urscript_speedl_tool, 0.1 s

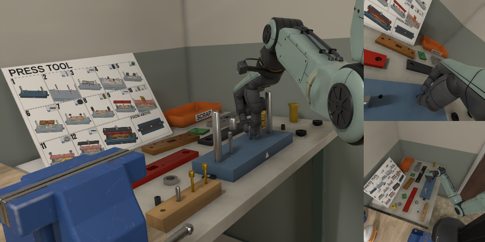R 158 245 857, 1 100 1, -33 -1 94, 3, tips 19 39 149, 21 70 150, 8 53 82, -14 50 73. Base. Camera 306, -2 24 97, 100 8 0

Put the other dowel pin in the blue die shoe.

speedl(in_tool([0.000, 0.000, 0.000, 0.00, 0.00, 0.00]), a=5)
rq_move(244)
set_thumb([0.000, 0.000, 0.000])
set_index([-0.001, 0.013, -0.001])
set_middle([0.000, 0.000, 0.000])
set_ring([0.000, -0.005, 0.021])
set_base([0.000, 0.000, 0.00])
